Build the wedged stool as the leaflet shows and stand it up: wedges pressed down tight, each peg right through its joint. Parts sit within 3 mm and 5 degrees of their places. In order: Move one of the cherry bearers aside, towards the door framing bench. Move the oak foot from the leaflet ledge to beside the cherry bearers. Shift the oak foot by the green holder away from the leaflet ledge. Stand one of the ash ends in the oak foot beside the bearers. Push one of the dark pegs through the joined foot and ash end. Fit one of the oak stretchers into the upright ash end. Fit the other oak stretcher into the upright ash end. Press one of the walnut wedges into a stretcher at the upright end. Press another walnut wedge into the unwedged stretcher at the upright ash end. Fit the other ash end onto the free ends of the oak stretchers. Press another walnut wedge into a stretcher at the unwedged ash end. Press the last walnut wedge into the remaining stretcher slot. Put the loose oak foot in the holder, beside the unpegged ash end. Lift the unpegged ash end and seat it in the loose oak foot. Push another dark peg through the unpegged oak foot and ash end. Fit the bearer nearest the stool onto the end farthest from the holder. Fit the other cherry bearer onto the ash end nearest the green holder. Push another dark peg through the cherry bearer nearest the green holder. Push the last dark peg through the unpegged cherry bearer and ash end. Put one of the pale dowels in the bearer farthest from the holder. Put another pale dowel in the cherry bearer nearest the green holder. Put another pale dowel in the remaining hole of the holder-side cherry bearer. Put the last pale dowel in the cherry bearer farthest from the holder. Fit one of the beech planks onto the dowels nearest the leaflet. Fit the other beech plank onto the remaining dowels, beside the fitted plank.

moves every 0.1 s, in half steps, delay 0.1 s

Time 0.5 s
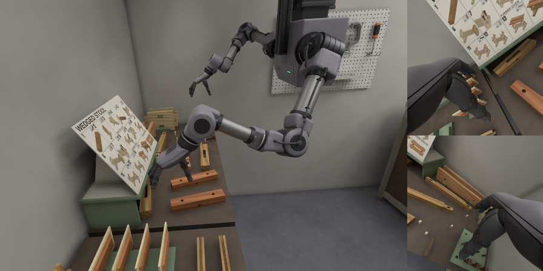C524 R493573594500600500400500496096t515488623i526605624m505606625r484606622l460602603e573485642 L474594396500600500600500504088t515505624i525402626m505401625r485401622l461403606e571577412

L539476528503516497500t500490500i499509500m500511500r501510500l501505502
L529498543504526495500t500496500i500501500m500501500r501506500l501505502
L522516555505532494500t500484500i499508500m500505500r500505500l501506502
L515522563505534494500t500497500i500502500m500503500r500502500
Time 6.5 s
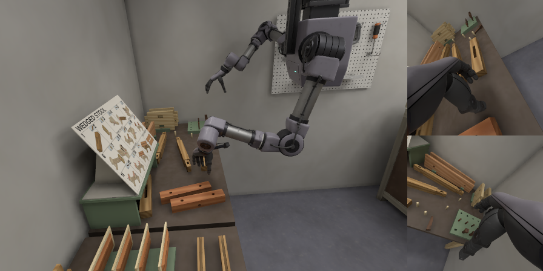C524 R528573610500600500401500515096t515488623i526605624m505606625r484606622l460602603e620485641 L504631467500600500523499403055t515488624i524417626m505418625r486417622l464417609e587591441

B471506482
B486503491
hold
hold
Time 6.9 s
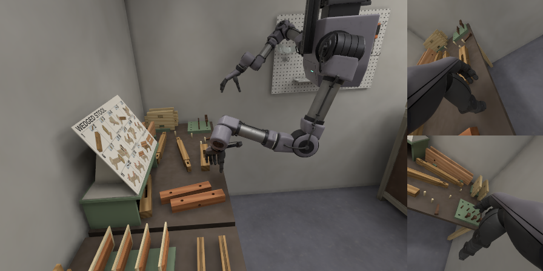C524 R544573611500600500402500520096t515488623i526605624m505606625r484606622l460602603e633485638 L513631469500600500519499402055t515488624i524417626m505418625r486417622l464417609e593591440

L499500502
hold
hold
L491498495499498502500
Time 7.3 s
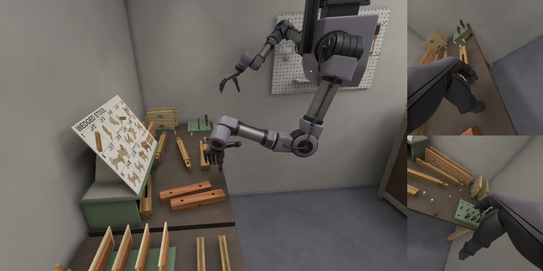C524 R542573611500600500402500520096t515488623i526605624m505606625r484606622l460602603e632485638 L512631469500600500519500402055t515488624i524417626m505418625r486417622l464417609e593591440

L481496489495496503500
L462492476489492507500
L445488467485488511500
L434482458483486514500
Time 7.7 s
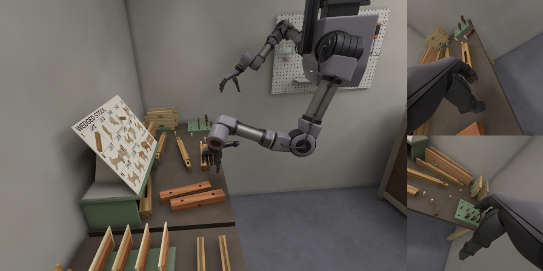C524 R543573611500600500402500520096t515488623i526605624m505606625r484606622l460602603e632485638 L506629465496600494523495403055t515488624i524417626m505418625r486417622l464417609e588589440

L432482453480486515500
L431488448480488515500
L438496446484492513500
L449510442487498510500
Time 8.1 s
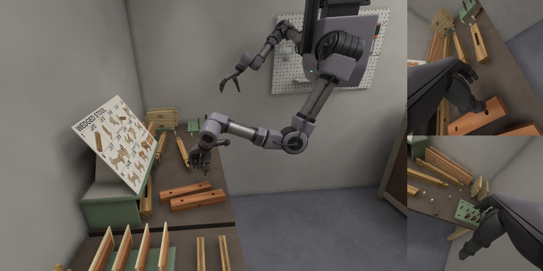C524 R542573611500600500402500520096t515488623i526605624m505606625r484606622l460602603e632485638 L490626454488597480533485407055t515488624i524417626m505418625r486417622l464417609e580586438

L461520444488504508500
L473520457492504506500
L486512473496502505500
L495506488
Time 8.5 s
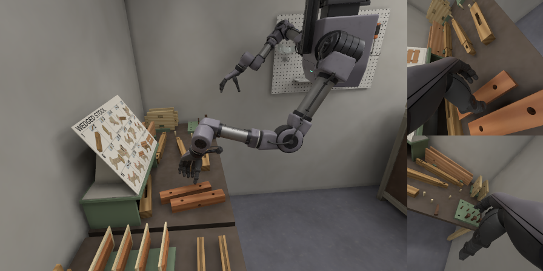C524 R542573611500600500402500520096t515488623i526605624m505606625r484606622l460602603e632485638 L483630443483595473533480408055t515488624i524417626m505418625r486417622l464417609e576583435

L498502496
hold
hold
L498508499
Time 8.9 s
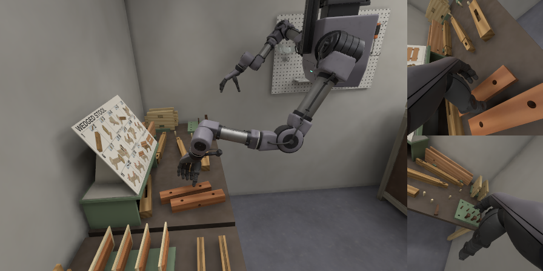C524 R542573611500600500402500520096t515488623i526605624m505606625r484606622l460602603e632485638 L482630442482595473533480408055t515488624i524417626m505418625r486417622l464417609e576583434

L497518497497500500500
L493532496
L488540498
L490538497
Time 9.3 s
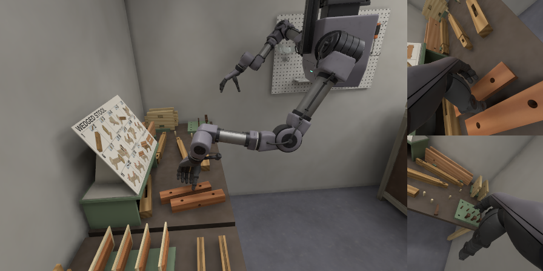C524 R542573611500600500402500520096t515488623i526605624m505606625r484606622l460602603e632485638 L480637441482594472533479408055t515488624i524417626m505418625r486417622l464417609e574582436

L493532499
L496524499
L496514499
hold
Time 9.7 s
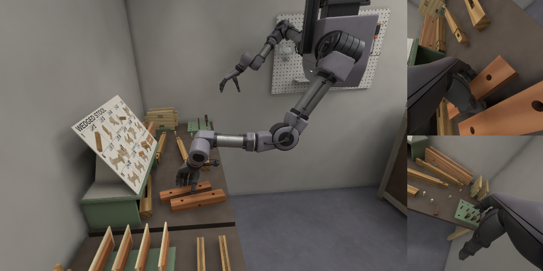C524 R542573611500600500402500520096t515488623i526605624m505606625r484606622l460602603e632485638 L479642441482594472533479408055t515488624i524417626m505418625r486417622l464417609e572581437

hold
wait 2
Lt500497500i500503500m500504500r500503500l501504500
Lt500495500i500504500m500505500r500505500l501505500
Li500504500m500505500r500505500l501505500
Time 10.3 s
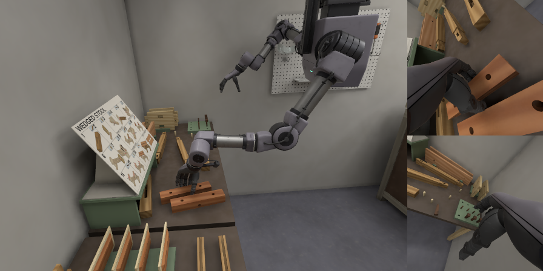C524 R542573611500600500402500520096t515488623i526605624m505606625r484606622l460602603e632485638 L479642441482594472533479408052t515487624i524419626m505420625r486419622l465420609e572581437

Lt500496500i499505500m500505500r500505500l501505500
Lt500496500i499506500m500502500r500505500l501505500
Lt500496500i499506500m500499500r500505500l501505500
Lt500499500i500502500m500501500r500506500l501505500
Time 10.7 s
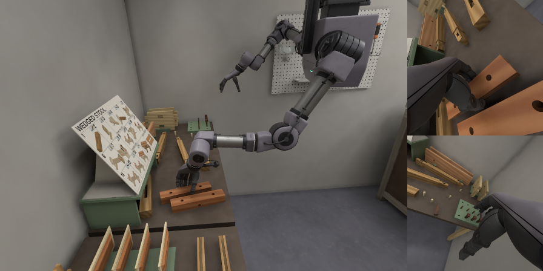C524 R542573611500600500402500520096t515488623i526605624m505606625r484606622l460602603e632485638 L479642441482594472533479408043t515483625i523425626m505424626r487425622l466426609e572581437

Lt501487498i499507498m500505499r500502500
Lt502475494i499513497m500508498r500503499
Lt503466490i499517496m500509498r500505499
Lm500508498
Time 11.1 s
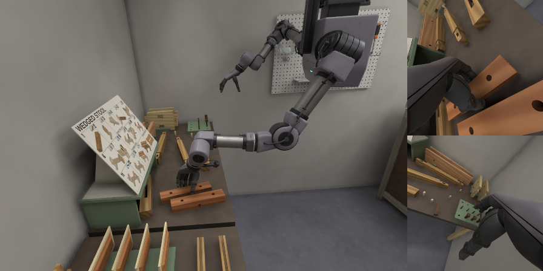C524 R542573611500600500402500520096t515488623i526605624m505606625r484606622l460602603e632485638 L479642441482594472533479408040t515481624i523426625m505426625r487426622l467430609e572581437

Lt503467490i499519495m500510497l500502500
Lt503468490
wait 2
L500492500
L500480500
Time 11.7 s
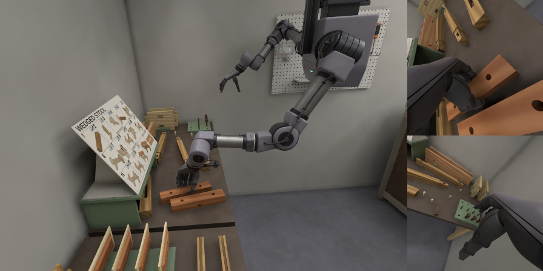C524 R542573611500600500402500520096t515488623i526605624m505606625r484606622l460602603e632485638 L479642441482594472533479408039t515480624i523426625m505426625r487426622l468432609e572581437

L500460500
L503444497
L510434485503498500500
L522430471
